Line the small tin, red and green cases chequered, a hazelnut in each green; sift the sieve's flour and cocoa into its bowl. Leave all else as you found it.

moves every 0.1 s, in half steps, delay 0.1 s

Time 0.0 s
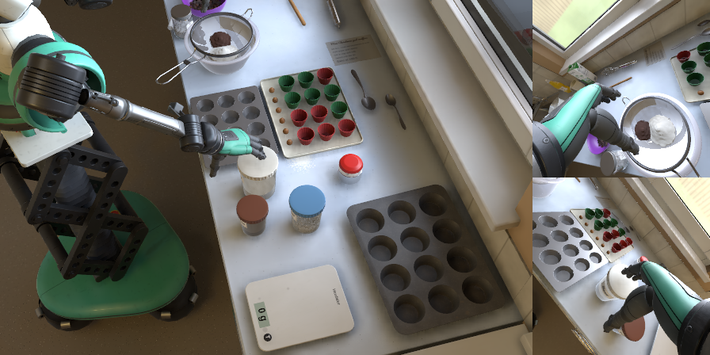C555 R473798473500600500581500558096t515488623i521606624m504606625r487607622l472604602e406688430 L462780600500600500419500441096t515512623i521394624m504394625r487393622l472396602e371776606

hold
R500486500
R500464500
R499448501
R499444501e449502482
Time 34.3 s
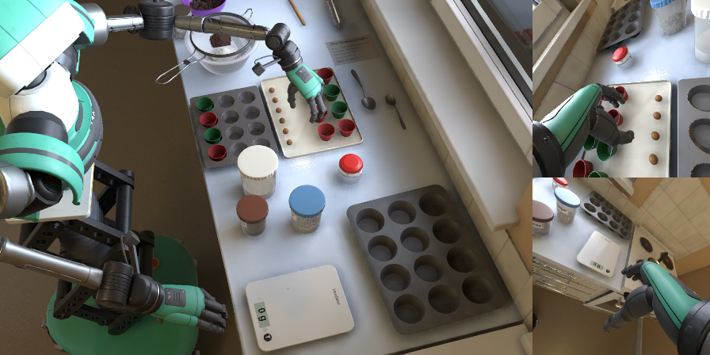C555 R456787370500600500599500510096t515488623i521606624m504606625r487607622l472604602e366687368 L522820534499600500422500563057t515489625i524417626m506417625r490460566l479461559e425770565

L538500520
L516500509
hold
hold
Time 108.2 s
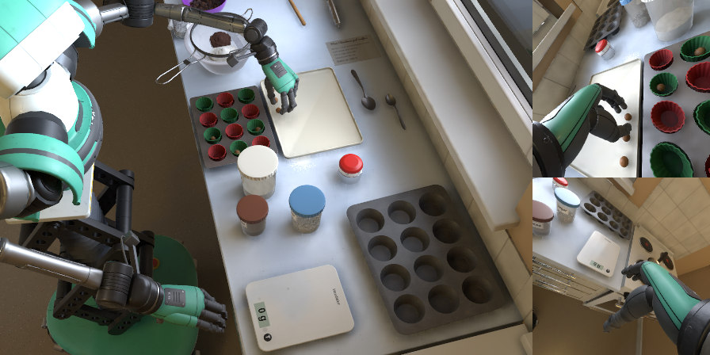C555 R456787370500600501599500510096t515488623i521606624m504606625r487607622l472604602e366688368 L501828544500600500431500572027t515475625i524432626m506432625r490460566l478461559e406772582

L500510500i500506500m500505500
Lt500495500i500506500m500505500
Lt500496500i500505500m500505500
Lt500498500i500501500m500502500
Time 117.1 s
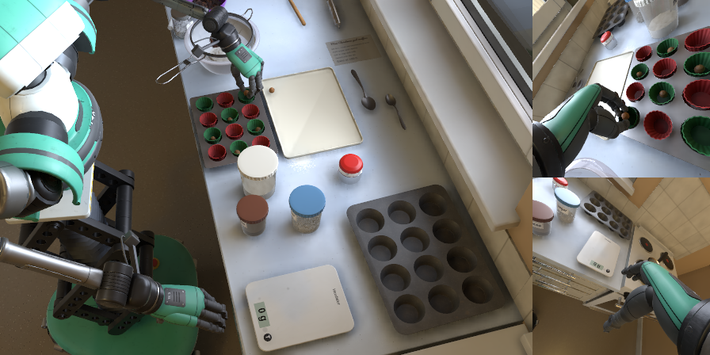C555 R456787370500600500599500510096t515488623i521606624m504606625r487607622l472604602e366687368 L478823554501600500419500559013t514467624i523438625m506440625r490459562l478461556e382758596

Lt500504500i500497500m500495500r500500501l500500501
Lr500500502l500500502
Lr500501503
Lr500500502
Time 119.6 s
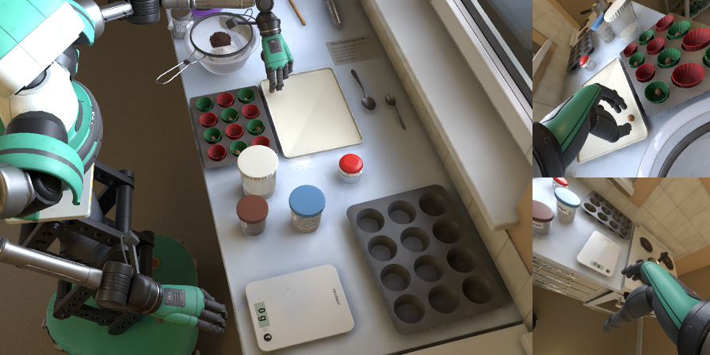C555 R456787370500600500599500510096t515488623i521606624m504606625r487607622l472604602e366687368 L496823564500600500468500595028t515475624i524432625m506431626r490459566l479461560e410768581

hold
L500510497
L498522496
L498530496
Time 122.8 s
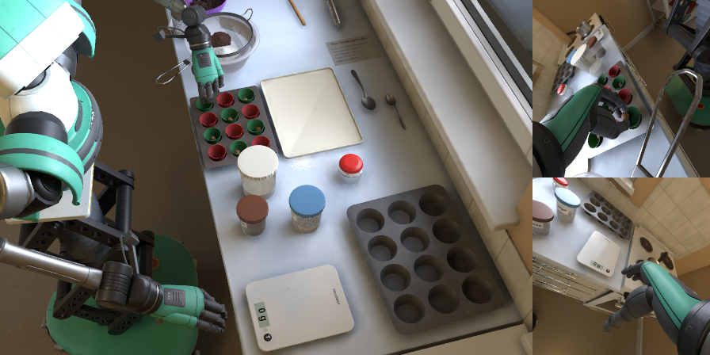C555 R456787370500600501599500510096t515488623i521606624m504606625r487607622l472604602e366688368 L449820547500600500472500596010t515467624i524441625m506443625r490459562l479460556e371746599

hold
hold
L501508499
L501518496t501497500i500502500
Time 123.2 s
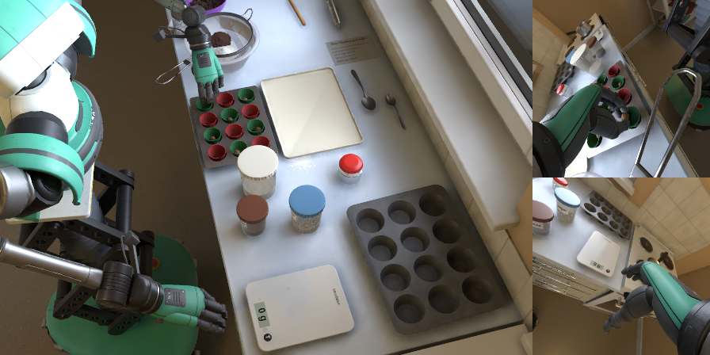C555 R456787370500600501599500510096t515488623i521606624m504606625r487607622l472604602e366688368 L449820547500600500472500596010t515467624i524441625m506443625r490459562l479460556e372747599

L500516497t500499500i500501500m500501500
L500508500t500501500i500499500m500499500
Lt500501500m500498500
Lt500502500i500498500m500497500
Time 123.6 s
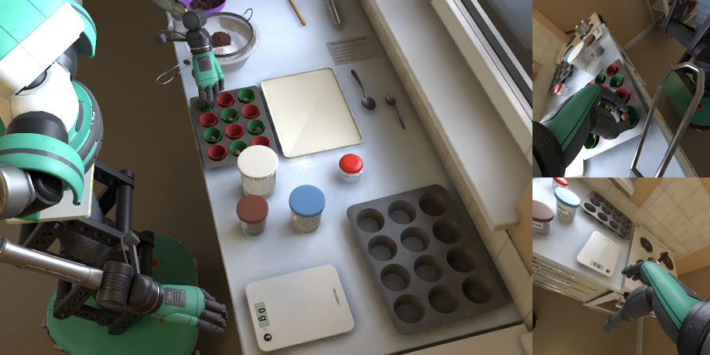C555 R456787370500600500599500510096t515488623i521606624m504606625r487607622l472604602e366688368 L449823546500600500472500596012t515468624i524440625m506443625r490459562l479460556e372748599

Lt500503500i500497500m500497500
Lt500504500i500496500m500496500
Lt500502500i500496500m500494500r500500502l500500501
Ll500500502
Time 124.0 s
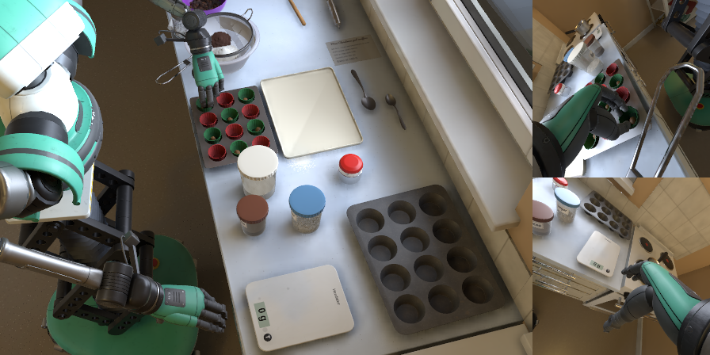C555 R456787370500600500599500510096t515488623i521606624m504606625r487607622l472604602e366688368 L449823546500600500472500596019t515471624i524436625m506438625r490459562l479460556e372748599

Lm500496500
Lm500497500l500501501
hold
Lm500499501
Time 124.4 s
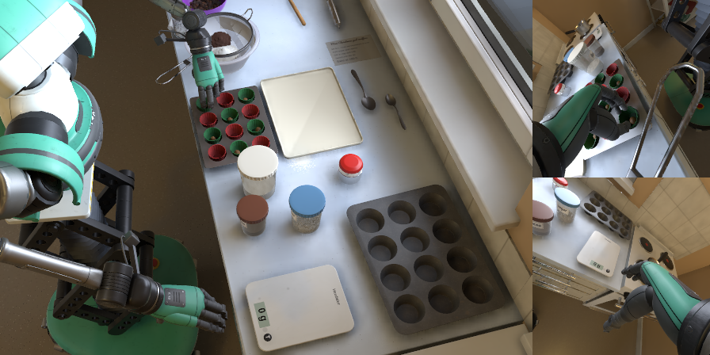C555 R456787370500600501599500510096t515488623i521606624m504606625r487607622l472604602e366688368 L449823546500600500472500596022t515471624i524435625m507434625r490459564l478461558e372748599

Lm500501501
Lm500501500
hold
hold
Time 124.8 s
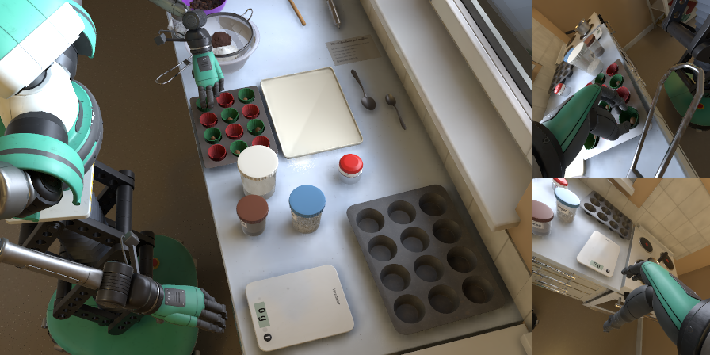C555 R456787370500600501599500510096t515488623i521606624m504606625r487607622l472604602e366688368 L449823546500600500472500596021t515471624i524435625m506435625r490459564l478461558e372748599

hold
hold
L499478501
L498452506
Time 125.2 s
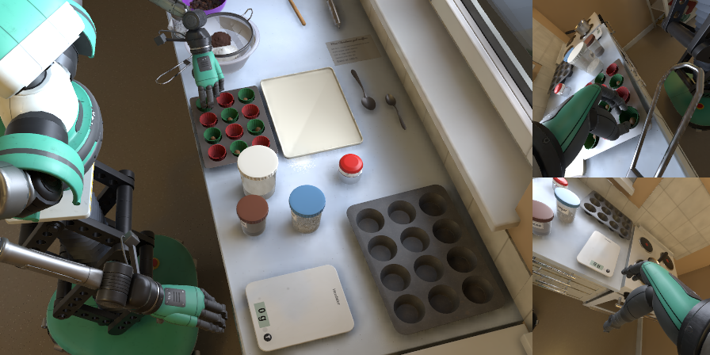C555 R456787370500600500599500510096t515488623i521606624m504606625r487607622l472604602e366688368 L449821546500600500472500596021t515471624i524435625m506435625r490459564l478461558e372747599

L492420515r500500501l501500501
L483402522t500503500i500497500m500497500
L479406530499492499500t500509500i500492500m500492500r500500502
L475428534497482500500t500509500i500491500m500491500l500500501
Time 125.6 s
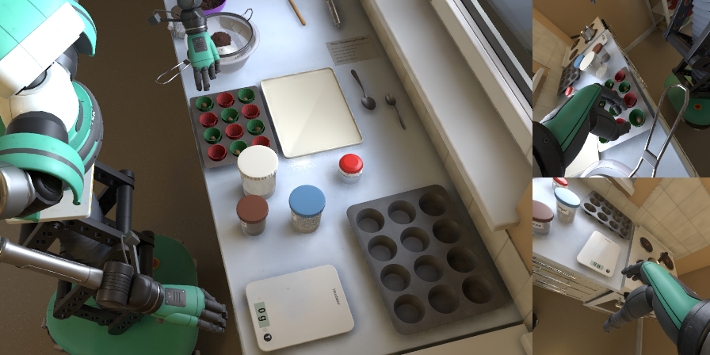C555 R456787370500600501599500510096t515488623i521606624m504606625r487607622l472604602e366688368 L446803551501600500470500595028t515474624i524432625m507432625r490460565l479461559e365735598

L477454533497472500500e447438485
L482474529497464500500e446446482
L482484529496460499500e448450478
L479490530496458499500
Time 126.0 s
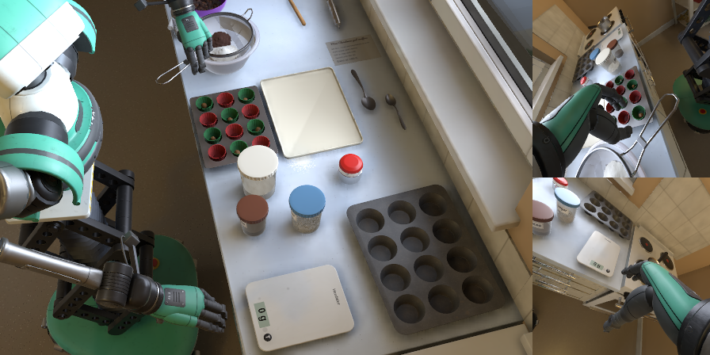C555 R456787370500600501599500510096t515488623i521606624m504606625r487607622l472604602e366688368 L442797557502600498448502586040t515481624i524426625m507426625r490460566l479461560e354723595

L478492531497458497500
L477496533499460499500
L479498530499466499500
L484500524499474499500
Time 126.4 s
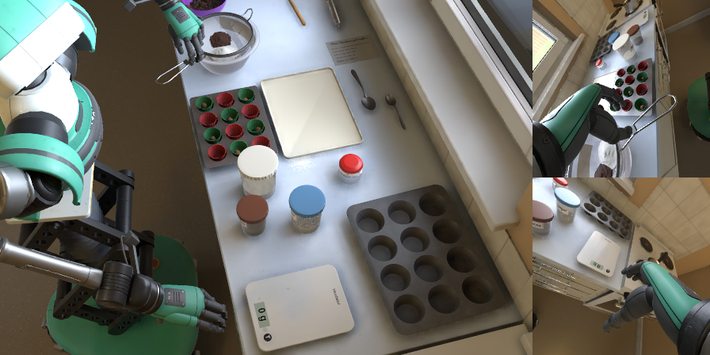C555 R456787370500600501599500510096t515488623i521606624m504606625r487607622l472604602e366688368 L437795563504600497426505568040t515481624i524426625m507425625r490460566l479461560e344715589

L492500515499484499500
L498500506
L499502501
hold
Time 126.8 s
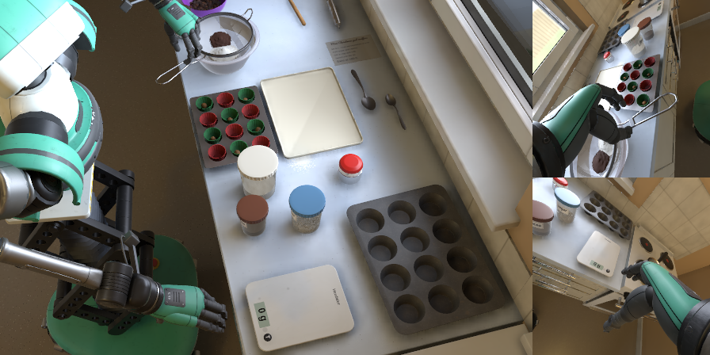C555 R456787370500600501599500510096t515488623i521606624m504606625r487607622l472604602e366688368 L436796565505600497422506562040t515481624i524426625m507425625r490460566l479461560e342713587

L500500500
hold
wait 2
L503518505499500501500
L504538511500500503500
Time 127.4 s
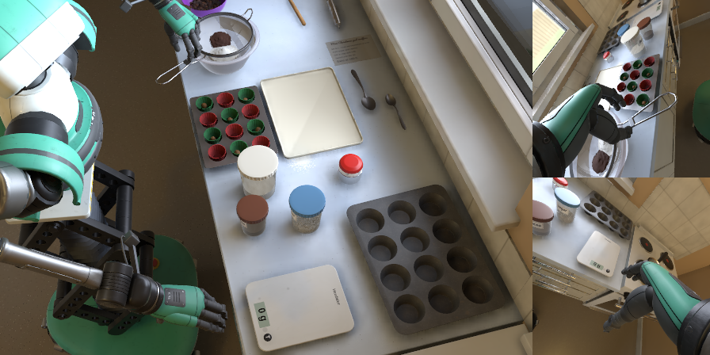C555 R456787370500600501599500510096t515488623i521606624m504606625r487607622l472604602e366688368 L436797566504600496422506562040t515481624i524426625m507425625r490460566l479461560e342714588

L502550510
L500548503t500496500i500503500m500502500
L500530500t500491500i500509500m500508500
L499512499t500497500i500503500m500503500
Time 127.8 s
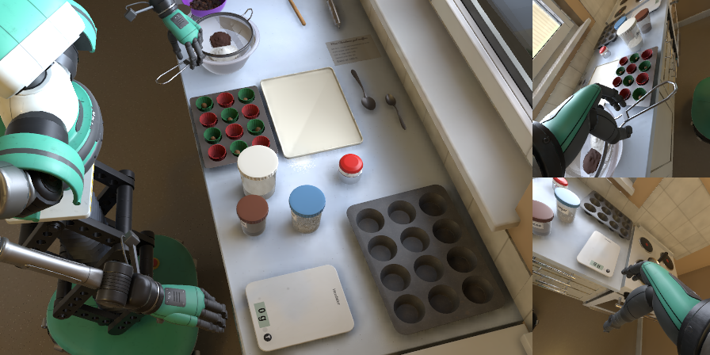C555 R456787370500600500599500510096t515488623i521606624m504606625r487607622l472604602e366688368 L437806567503600496422505562034t515477624i524429625m507428625r490460566l479461560e346717590

L500502500t500494499i499502500m500502500r500500499l500500499
Lt500499500i500503500m500502500r500501500l501500500
Lt500496500i500505500m500505500
Li500505500
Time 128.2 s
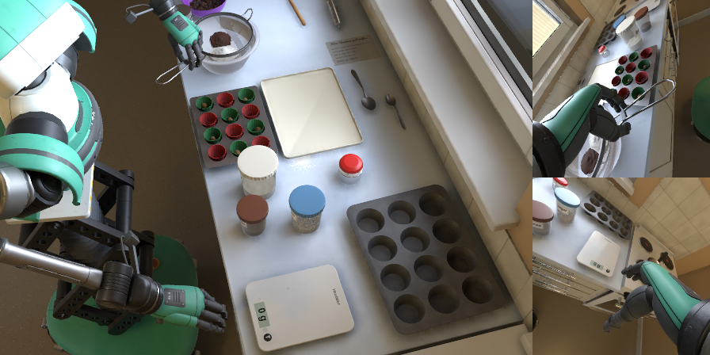C555 R456787370500600501599500510096t515488623i521606624m504606625r487607622l472604602e366688368 L437806567504600497422505562025t515473624i524434626m507432625r490460566l479461559e346717591

Lt500496500i500503500m500505500
Lt500497499i500502499m500501499r500499499
Lt501493498i499504499m500502499r500500498l500500498
Lt501491498m500503499r500500497
L500498497i499505499r500500497l500500497
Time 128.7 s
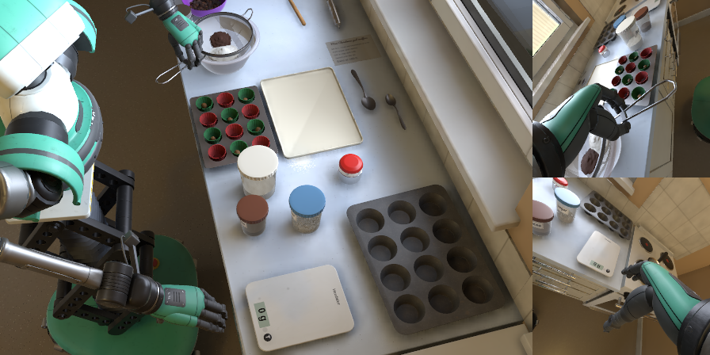C555 R456787370500600500599500510096t515488623i521606624m504606625r487607622l472604602e366688368 L437806567504600497422505562021t515471624i523436625m507434625r490460565l479461559e346717591

L491498486m499504499r500500497
L486498482t501492498i500506499m499505499r500500497l501500497
L509500514t501491498r500500497
L534500543r500500497l500499498
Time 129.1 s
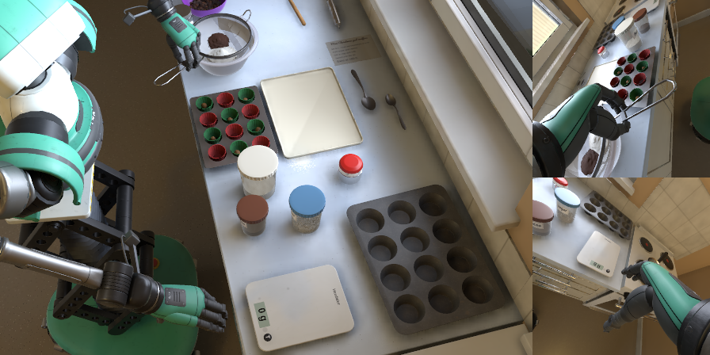C555 R456787370500600500599500510096t515488623i521606624m504606625r487607622l472604602e366688368 L435806565503600497422505562020t515471624i524436626m506435625r491460561l479461555e346717590

L506500508i499505499r500500497l500500498
L466500457t500492498i499504498m500503498l500500498
L488500484t500493499i499503499m500502499r499499498l500499498e497486495
L529498536t501494499r499498499l500499499
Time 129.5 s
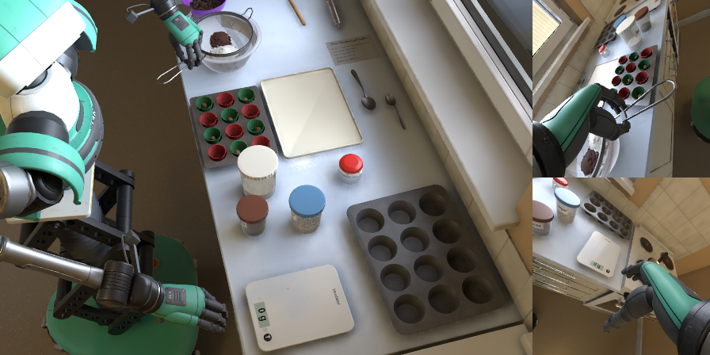C555 R456787371500600500599500510096t515488623i521606624m504606625r487607622l472604602e366688368 L435806564503600497422505562020t515471624i524436625m506435625r491461558l479460553e346716590

L511498515t500493498i500504499m500503499l500499500
L469500462r500498500
L488500487
L529498536t501493498
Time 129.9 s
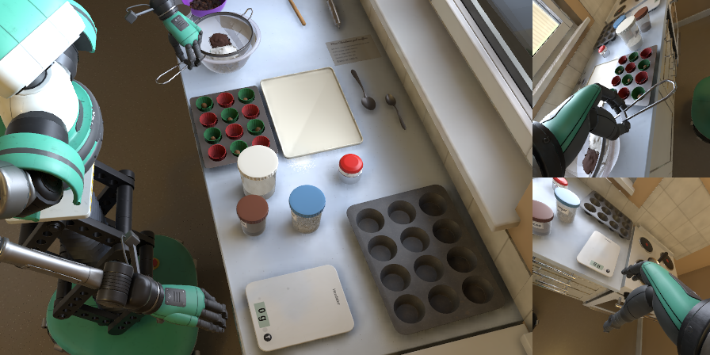C555 R457787371500600500599500510096t515488623i521606624m504606625r487607622l472604602e366688368 L435806564503600496422505562020t515471624i524436625m506435625r490458557l479459552e346716590

L512498513t501492498m500504499r500499499l500499499
L472500462t501491498i499505499
L488500487
L529498536
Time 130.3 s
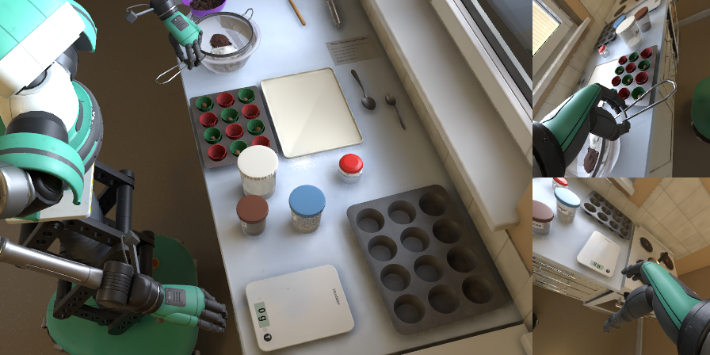C555 R456787371500600500599500510096t515488623i521606624m504606625r487607622l472604602e366688368 L435806564503600497422505562020t515471624i524436626m506435625r490457557l478458552e345716590

L512498513r500500499
L471500464
L488500487t501492498e495488493
L529498536t501493499i499504499m500503499e522516514
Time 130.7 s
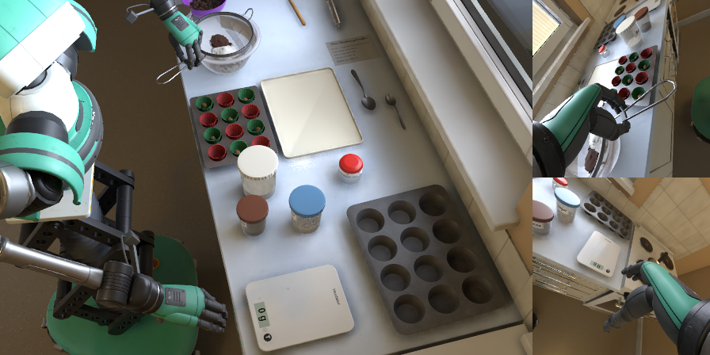C555 R456787371500600500599500510096t515488623i521606624m504606625r487607622l472604602e366688368 L435806564503600497422505562020t515471624i524437626m506435625r490457556l478458551e345716590

L511500512
L471500464r500500501
L488502487t501494498i500503499l500501501
L531498538t501495498m500502499r500500502
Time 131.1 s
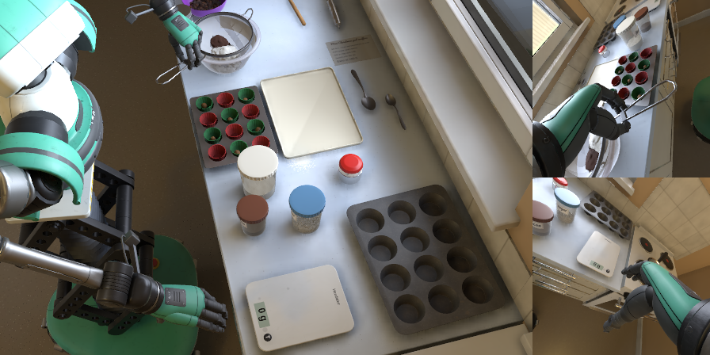C555 R456787371500600500599500510096t515488623i521606624m504606625r487607622l472604602e366687368 L435806564503600497422505562020t515471625i523436626m507435625r490457557l478458551e346716590

L511498512t500496499i500502499r500501502l501501502
L469500462t500494499i499503499
L488500487t501491498i499504499m499503499l501500500
L531498538t501490498r499499499l500499499
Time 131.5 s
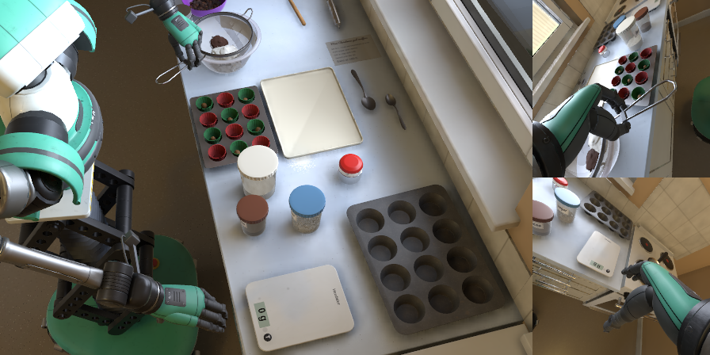C555 R456787371500600500599500510096t515488623i521606624m504606625r487607622l472604602e366687368 L435806564503600497422505562021t515471624i524436625m507435625r490458559l479459553e345716590

L512498513i500505499m500504499r499499498
L469500462l500499498
L488500487
L529498536e521518513
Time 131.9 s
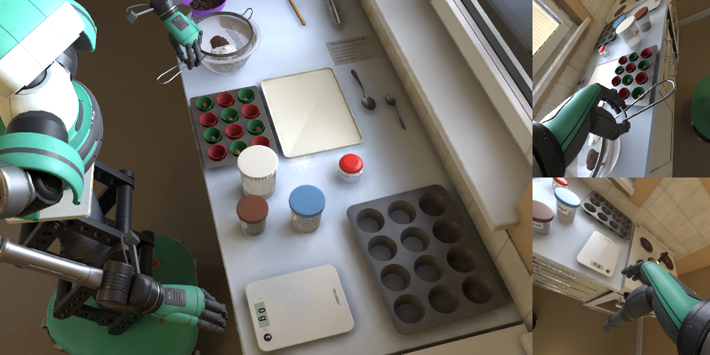C555 R456787371500600500599500510096t515488623i521606624m504606625r487607622l472604602e366687368 L435806564503600497422505562020t515470624i524436626m507435625r490458557l478458552e345717590

L512498513t501493498i499504499e510504504
L469502462t501494499m499503499l500500501e485476484
L489500485t501495499r500500501l500501501e494492495
L529498536i499503499l501501502e519522514
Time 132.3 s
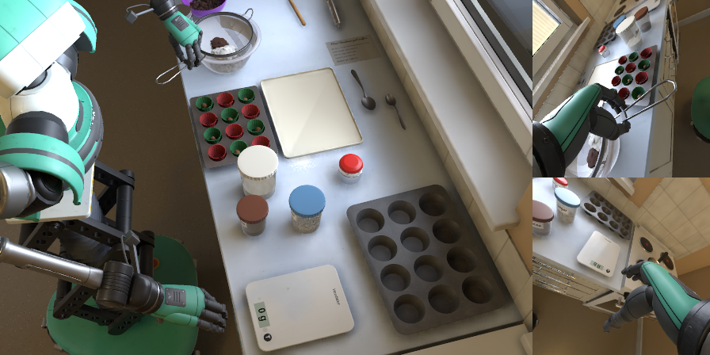C555 R456787371500600500599500510096t515488623i521606624m504606625r487607622l472604602e366688368 L435807564503600496422505562020t515471625i524436626m506435625r490458557l478458551e346716590

L512498513r500501502e506508505
L471500464m500502499e484478485
L488500487l500500501e494492495
L529498536e516520515
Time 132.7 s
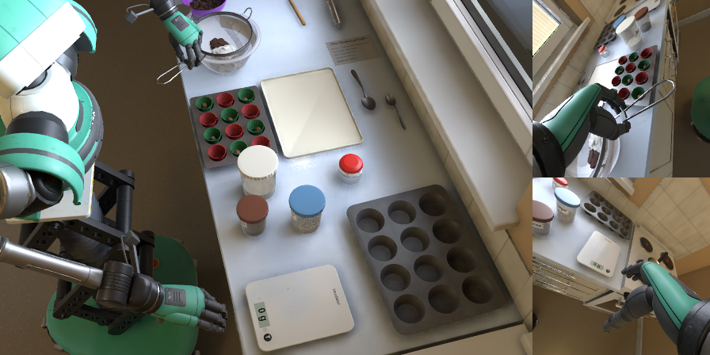C555 R456787371500600500599500510096t515488623i521606624m504606625r487607622l472604602e366688368 L435806564503600496422505562021t515471625i523436625m506435625r490458559l479459553e346716590

L511498512t500493498m500503499
L471500464i500504499
L489500488r500499499l501500499
L531498538t501492498
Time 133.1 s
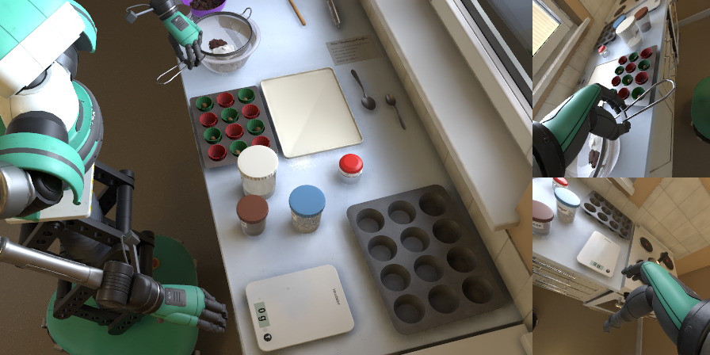C555 R456787371500600500599500510096t515488623i521606624m504606625r487607622l472604602e366688368 L435806564503600497422505562020t515471624i524436625m506435625r490458559l478459554e346716590

L511498512i499505499m500504499r500499498
L469500462t501491498l500499499
L488500487l500499499
L531498538t501492498r500500499
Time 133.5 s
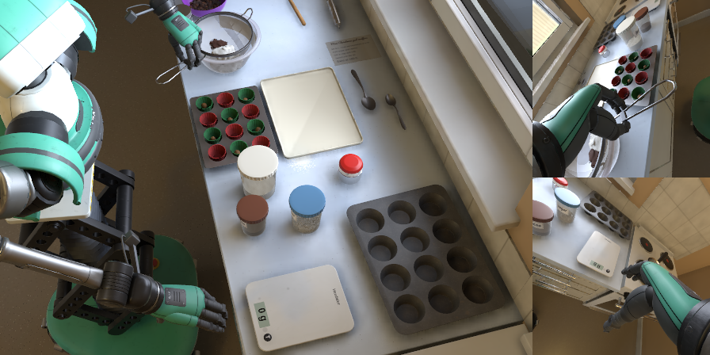C555 R456787371500600500599500510096t515488623i521606624m504606625r487607622l472604602e366688368 L435806564503600497422505562020t515471624i523436626m506435625r490457557l478459552e345716590

L512498513
L469500462t500493499i500504499
L489500485m500503499
L529498536e522518514
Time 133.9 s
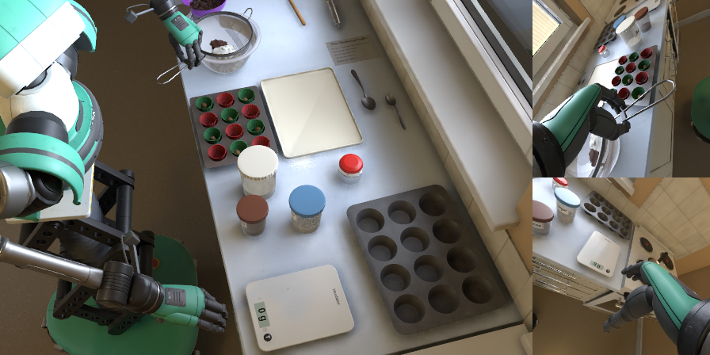C555 R456787371500600500599500510096t515488623i521606624m504606625r487607622l472604602e366688368 L435806564503600497422505562020t515471625i524437626m507436625r490458557l478458552e345717590

L512498513t501494498i499503499m500502499r500500501l501501501e509502505
L469502462t500495498i499502499r500501502l501501502e482472484
L488500487t501497499m500501499r500501503
L531498538t501495499m500502499l500501502
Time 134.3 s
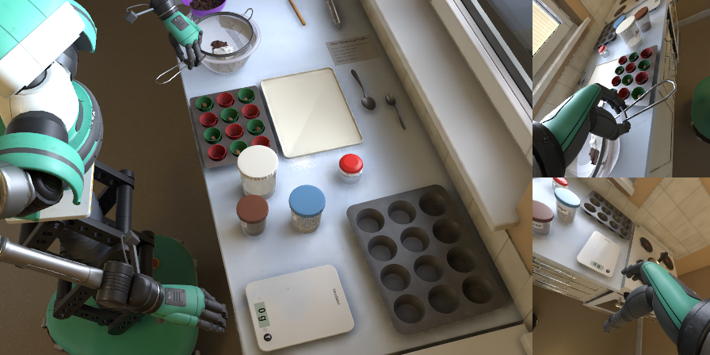C555 R457787371500600500599500510096t515488623i521606624m504606625r487607622l472604602e366688368 L435807564503600497422505562021t515471624i523436625m507435625r490458558l479459553e346716590

L518498522t501491498i500504499m499504499l500500501
L477500472t501490498i500505499r500499498l500499499
L474500469
L500498500r500499497l500499498
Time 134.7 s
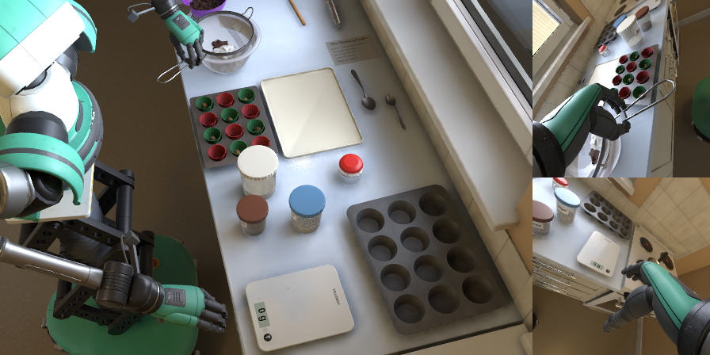C555 R456787371500600500599500510096t515488623i521606624m504606625r487607622l472604602e366688368 L435806565503600496422505562020t515470624i524437625m506435625r490458559l478459553e345716590

L512498513l500499498
Lt500492498i499504499
Lt500493498
Lt500494498i499503499l501501500
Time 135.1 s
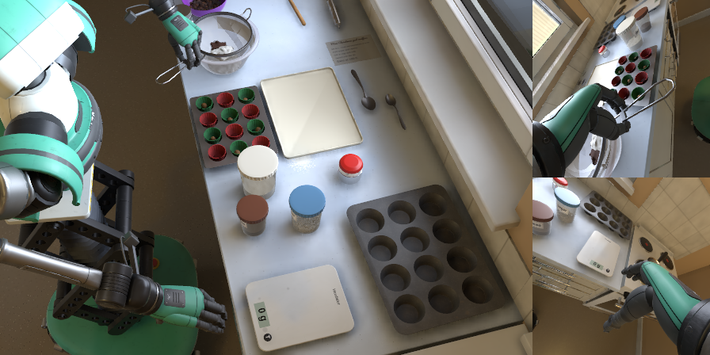C555 R456787370500600500599500510096t515488623i521606624m504606625r487607622l472604602e366688368 L437806567504600497422505562019t515470624i524437625m506435625r490457557l478458551e346717590

Lr500500501l501501501
hold
Lt501491498i500504499
hold
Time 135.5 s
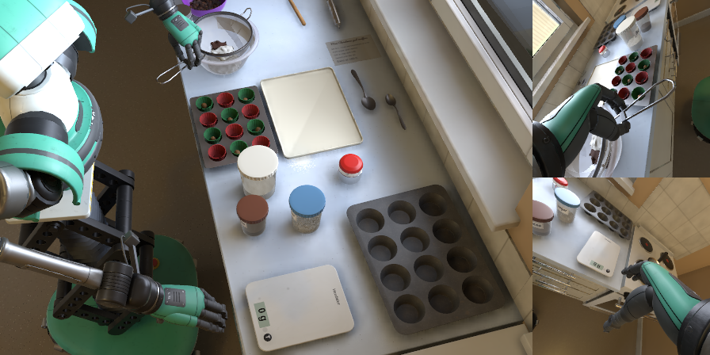C555 R456787370500600501599500510096t515488623i521606624m504606625r487607622l472604602e366688368 L437806567504600497422505562020t515471624i523437625m506436625r490457558l479459552e346717591

L495500493t501490498r500500499l500500499
L486500482i499505499m500504498
L494500492t500491498r500499498l500499499
L525498532t500492498
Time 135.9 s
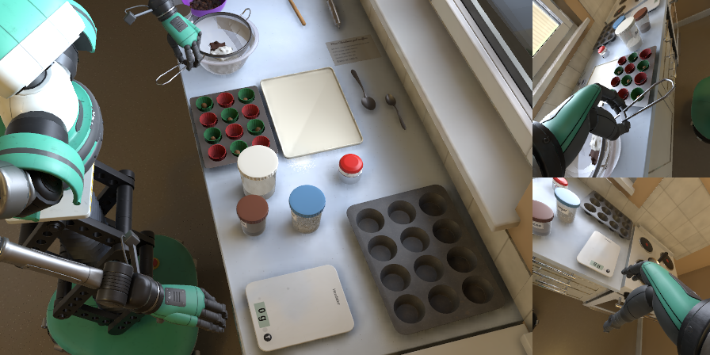C555 R456787370500600500599500510096t515488623i521606624m504606625r487607622l472604602e366688368 L435806565503600497422505562019t515470624i524437626m506436625r490458557l478459551e346716590

Lt500493498i500503499
L485500481m500503499
L468500461r500501501
L508498512t501492498l500501501
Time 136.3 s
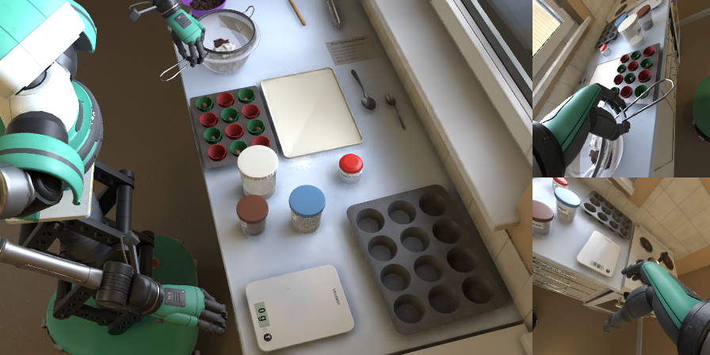C555 R457787371500600500599500510096t515488623i521606624m504606625r487607622l472604602e366688368 L436807565503600496422505562020t514471624i524437625m506436625r490457556l478458551e345716590

L528498535i499504499
L491500486t501492498i499504499m500504499
L472500465t501491498r499499499l501500499
L509498514e510502504
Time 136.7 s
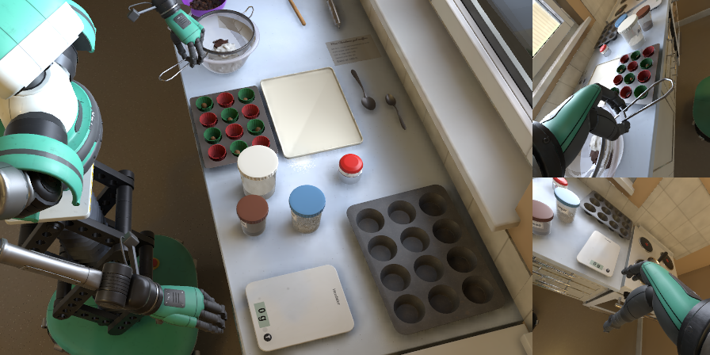C555 R456787371500600500599500510096t515488623i521606624m504606625r487607622l472604602e366688368 L436806565503600496422505562019t515470624i524437625m506436625r490458557l478459552e345716590

L528498535
L491500486t501492498l500499500
L472500465
L509498514
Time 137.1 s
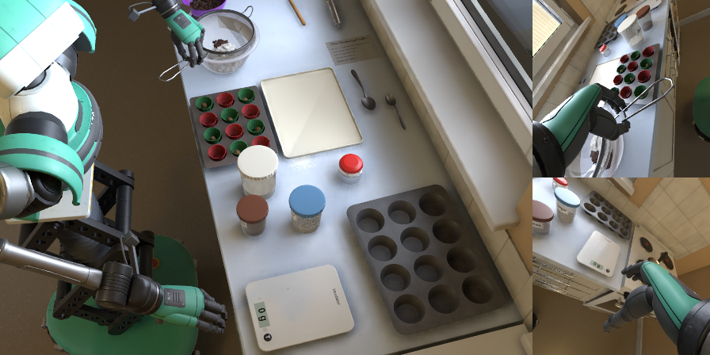C555 R456787371500600500599500510096t515488623i521606624m504606625r487607622l472604602e366688368 L436806565503600496422505562019t515470624i524437626m506436625r490457556l478458551e345716590

L528498535t501493499
L491500486m500503499
L472500465l500501501
L509498514t500495498i500503499m500502499r500500501
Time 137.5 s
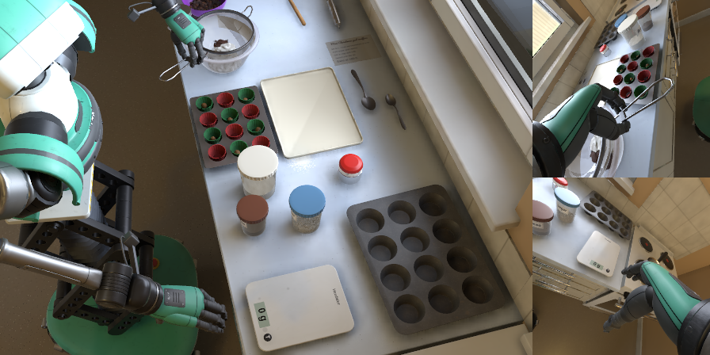C555 R456787371500600500599500510096t515488623i521606624m504606625r487607622l472604602e366688368 L436806565503600496422505562019t515470625i523437626m506436625r489457556l478458551e345716590

L528498535r500501502l501501501
L491500486t500496499m500501500l501501502
L472500465t500495499r500501502
L509498514t501494499m500502499
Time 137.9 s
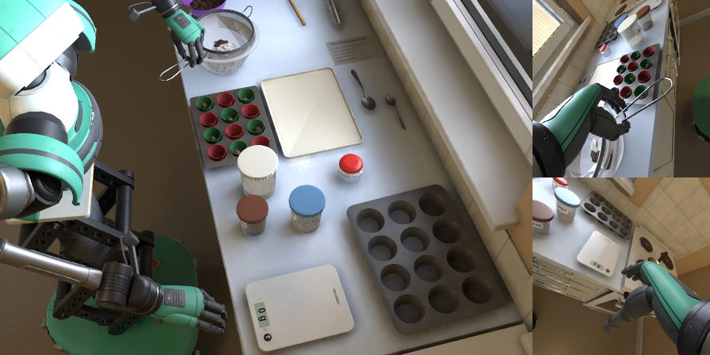C555 R456787371500600500599500510096t515488623i521606624m504606625r487607622l472604602e366688368 L436806565503600496422505562020t515471624i524437625m507436625r490458558l478459553e345716590

L528498535
L491500486
L472502465r500500499
L509500514e510502504
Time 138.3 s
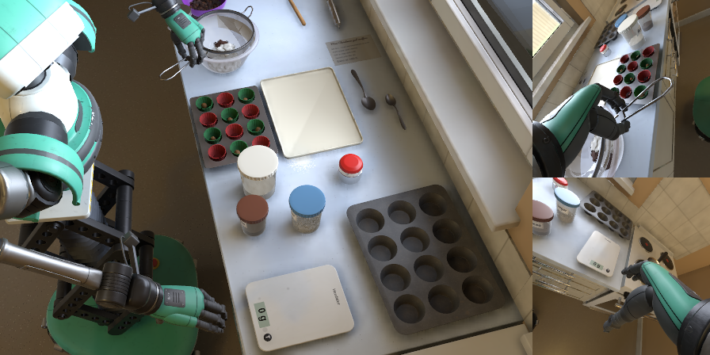C555 R456787371500600500599500510096t515488623i521606624m504606625r487607622l472604602e366688368 L436806565503600497422505562015t515468624i524438625m507437624r490458559l478460553e345717590

L528498535i499502499
L491498486i499502500
L472500465
L509498514i500501500
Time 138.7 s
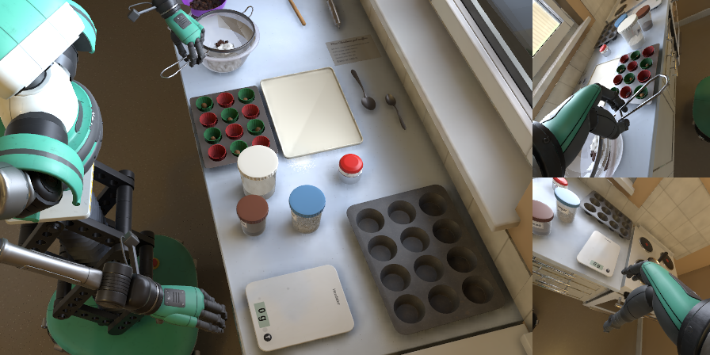C555 R456787371500600500599500510096t515488623i521606624m504606625r487607622l472604602e366688368 L436806565503600496422505562012t516466623i523439625m507438624r490458558l478460553e345716590

L528498535m500501501
L491500486r500500501
L472500465t499500500
L509498514t500501500r500500502l501500501
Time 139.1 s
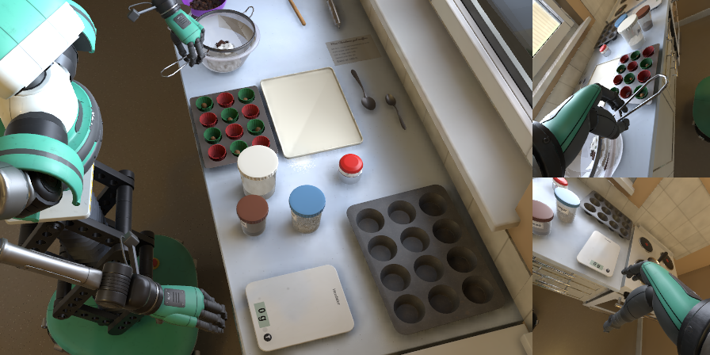C555 R456787371500600500599500510096t515488623i521606624m504606625r487607622l472604602e366688368 L436807565503600496422505562011t516465623i523440625m507438625r490458559l478460553e345716590

L529498536m500499500r500501502l501500502
L492500488r500501502
L472500465t500501501i501498501r500501502l500501502
L509498514t500501501i501499501r500500502l500501502
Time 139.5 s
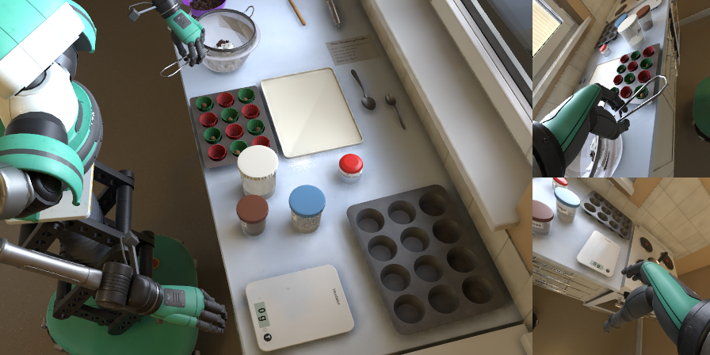C555 R456787371500600500599500510096t515488623i521606624m504606625r487607622l472604602e366688368 L436807565503600496422505562013t515467623i523440625m507438625r490459561l479460555e345716590

L528498535r500500502
L491500486i500501500r500500502l501500502
L471500464i500499500
L509498514i500501500e510500504
